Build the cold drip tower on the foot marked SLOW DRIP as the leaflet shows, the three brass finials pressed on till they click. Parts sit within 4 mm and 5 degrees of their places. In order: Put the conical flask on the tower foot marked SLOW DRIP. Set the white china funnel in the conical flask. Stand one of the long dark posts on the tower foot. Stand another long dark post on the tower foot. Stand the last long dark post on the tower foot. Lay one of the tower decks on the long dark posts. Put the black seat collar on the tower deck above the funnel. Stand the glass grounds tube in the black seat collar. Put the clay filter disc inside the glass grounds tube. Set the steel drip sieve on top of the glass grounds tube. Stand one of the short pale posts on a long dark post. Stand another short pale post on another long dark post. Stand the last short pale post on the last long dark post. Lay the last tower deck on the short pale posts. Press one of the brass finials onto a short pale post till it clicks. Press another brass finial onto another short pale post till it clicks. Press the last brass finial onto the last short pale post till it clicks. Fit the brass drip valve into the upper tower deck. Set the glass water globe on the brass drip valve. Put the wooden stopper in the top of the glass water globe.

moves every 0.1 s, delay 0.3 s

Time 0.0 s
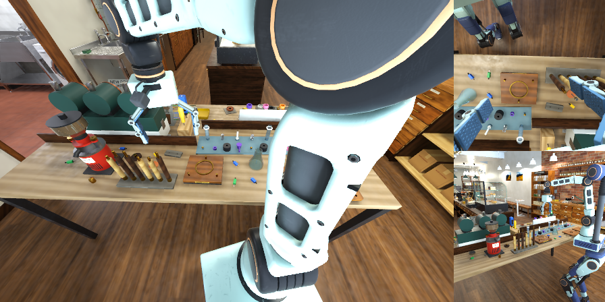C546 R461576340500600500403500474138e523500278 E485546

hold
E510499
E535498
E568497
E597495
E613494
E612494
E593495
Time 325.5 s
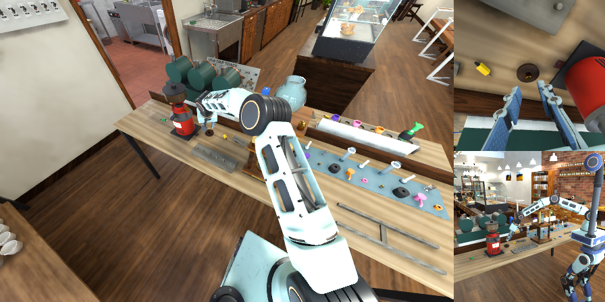C551 R477653420493589545401500485034e526555321 E530552

R498518508
R498522509500501499500
R498521509
R498518509501500500500
R499514507
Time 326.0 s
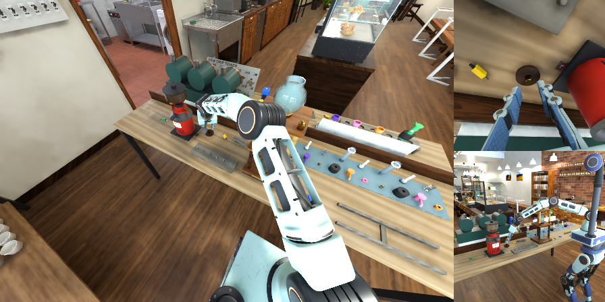C551 R477659422493589544401500486034e524560322 E530552

R500510505
R500506503
hold
hold
R500500500500500500473
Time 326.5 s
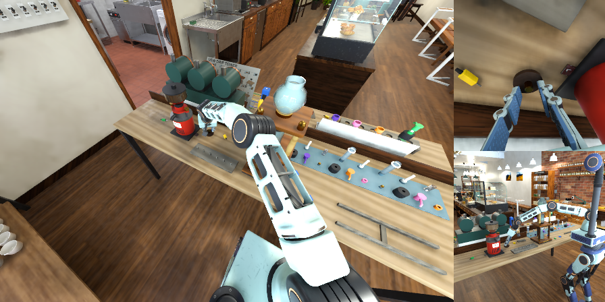C551 R476667426494589545401500486034e522570324 E530552

hold
hold
hold
hold
hold
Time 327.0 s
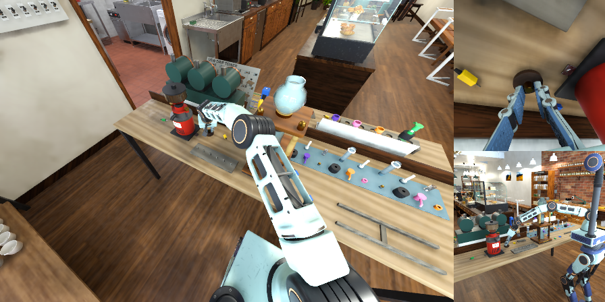C551 R476667426494589545401500486016e521571324 E530552

R500499500
R500494500
R500488500
R500485500
R500486500
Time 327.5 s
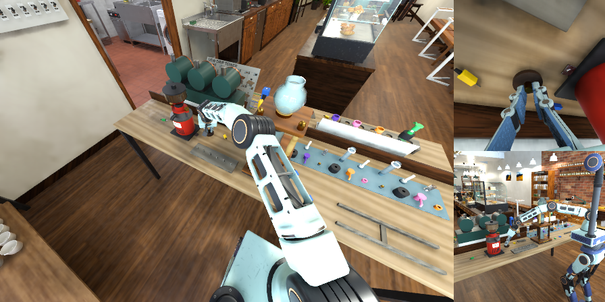C551 R476667426494589545401500486014e521571324 E530552

R500492500
R500497500
hold
hold
R503493497500499500500
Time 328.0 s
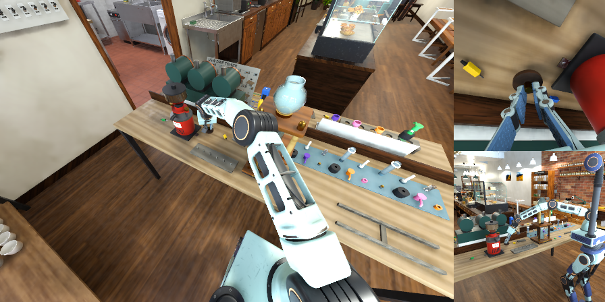C551 R476661426494589545401500486014e522567323 E530552

R507484494500498500500
R513472490500496500500e521468496
R517464486500495500500
R520458484499494500500
R520455482499494500500
R521455482499494500500
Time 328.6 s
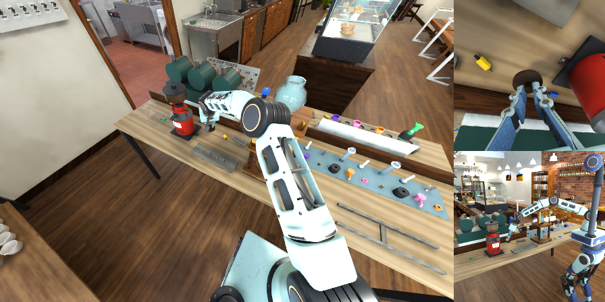C551 R480653422492589545402500482014e527559322 E530552

R522455482499494500500
R522455482499493500500
R522455482499493500500
R521454482499494500500
R521454482499494500500e526477477
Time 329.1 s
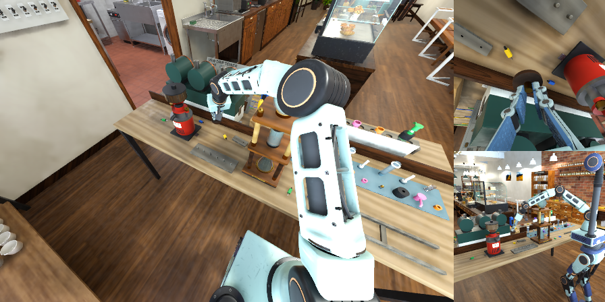C551 R492628413487589544404500471014e542536313 E530552

R521454482499493500500e526480477
R522455482499493500500e523482476
R522454482499494500500e520483475
R521455482499494500500
R521455483500493500500
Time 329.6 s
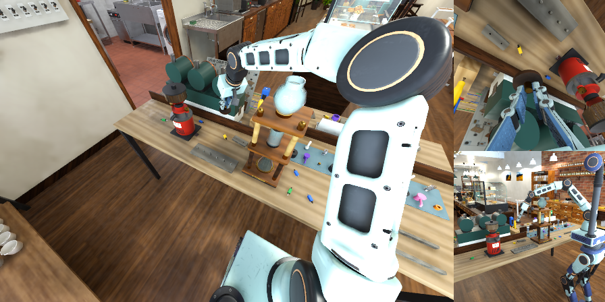C551 R504603403482589542409500459014e556521300 E530552

R521455483500493500500
R522454483499494500500
R521454483499494500500
R522455482499493500500
R522455481500493500500
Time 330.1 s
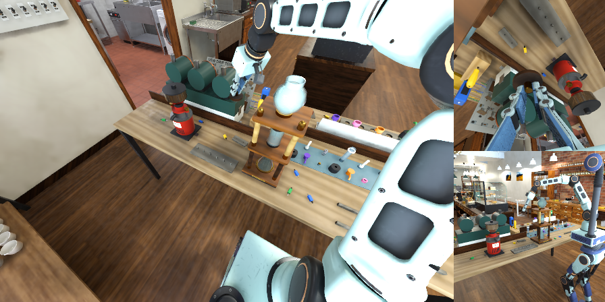C551 R516579393477589540414501449014e565512286 E530552

R524455481500493501500
R525457480499492501500
R527461478499492500500e511498488
R530464476499492500500e511498487
R533468473500491500500e510497485
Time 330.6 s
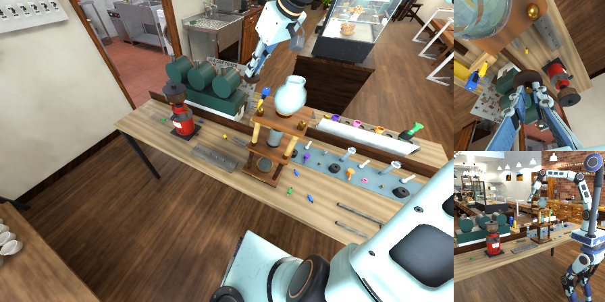C551 R528554383472589536421500438014e569507275 E530552

R536475472500490500500
R536488471499490500500
R534499473499490501500
R526506479499492501500
R517508486499495500500
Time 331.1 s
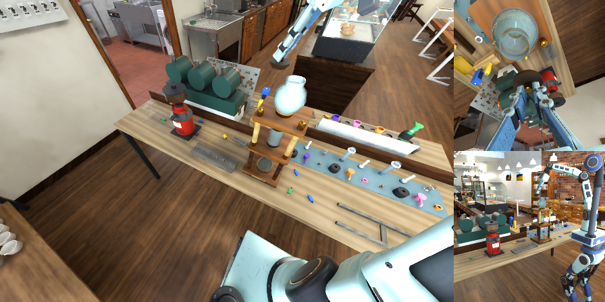C551 R546538369467589531433501426014e574505265 E530552

R508505494
hold
R500500500
hold
R500500500
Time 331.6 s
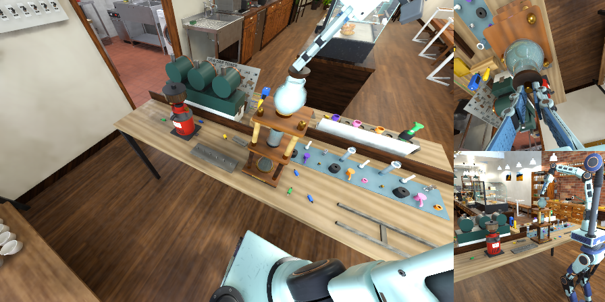C551 R556540360464589527440500420014e578504258 E530552

R500502500
R500504500
R500505500
R500505500
R500505500
R500505500
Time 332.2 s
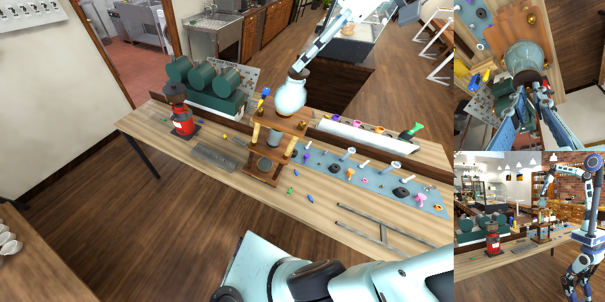C551 R555542360464589527440500420014e578504258 E530552

R499505500
R500505500
R500505500
R500506500
R500507500
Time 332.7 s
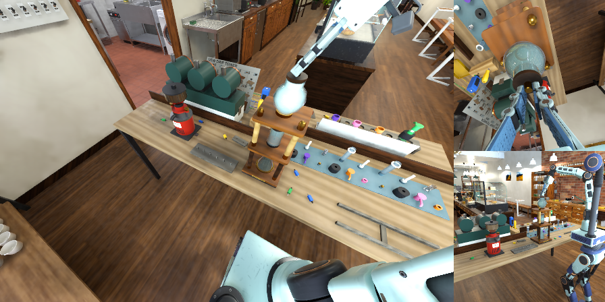C551 R555544361464589527440500420014e578504257 E530552

R500509500
R500510500
R500512501
R500513501
R500501501500500500500
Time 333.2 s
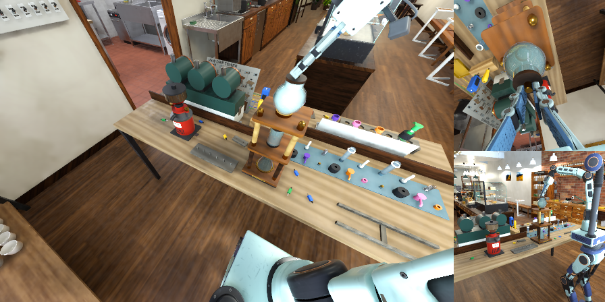C551 R555546361463589528440500420015e578504256 E530552

R500501501499500499500
hold
R500501500500500500500
hold
hold
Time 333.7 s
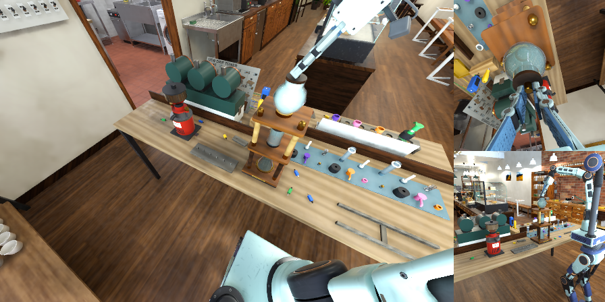C551 R555546361464589527440500420014e578504256 E530552

R500501500500500500513
hold
hold
hold
R501500500
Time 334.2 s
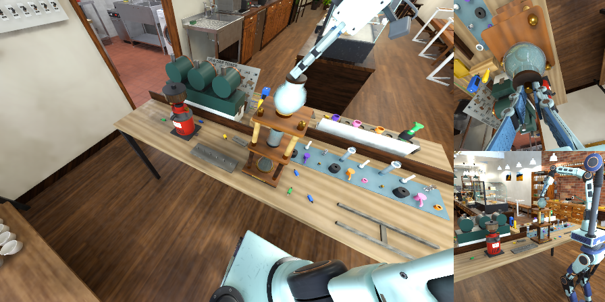C551 R555546361463589528440500420018e578504256 E530552

R503494498
R506486494499500500540
R508477486499500500540
R509472478500500500540
R506475471500500500540
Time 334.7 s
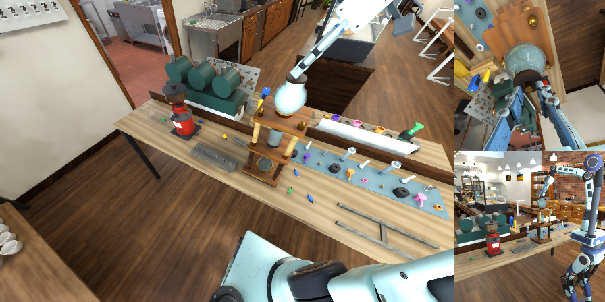C551 R556544360463589528440500420028e578504255 E530552

R503480468500500499532e473489477
R501485469e470490477
R500486470e484494479
R501487470e506500478
R502487471
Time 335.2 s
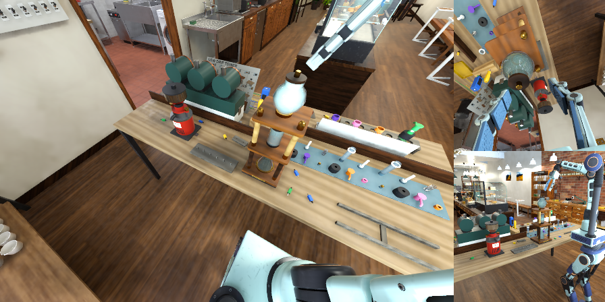C551 R560531346464589528440501420080e570500247 E530552

R501488475
R499491481
R500496490
hold
hold
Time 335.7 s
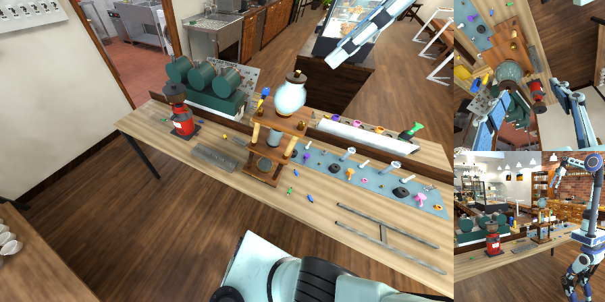C551 R560524332464589528440501420080e570500235 E530552

hold
hold
hold
hold
hold
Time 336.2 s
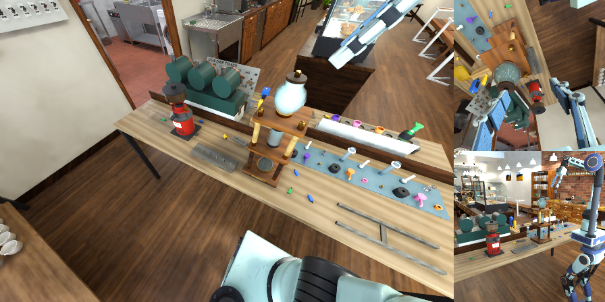C551 R560523330464589528440501420080e571500234 E530552

hold
hold
hold
hold
hold
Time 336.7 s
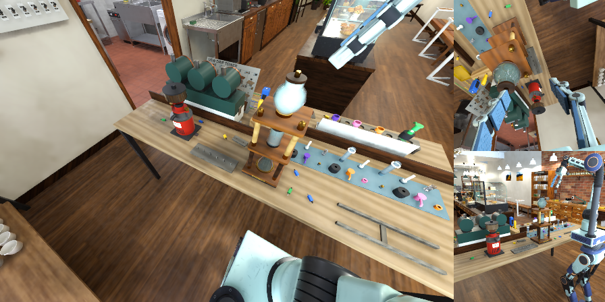C551 R560523330464589528440500420080e571500234 E530552

hold
hold
hold
hold
hold
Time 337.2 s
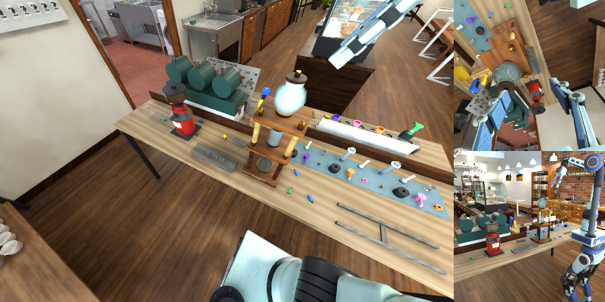C551 R560523330464589528440500420080e571500234 E530552

done
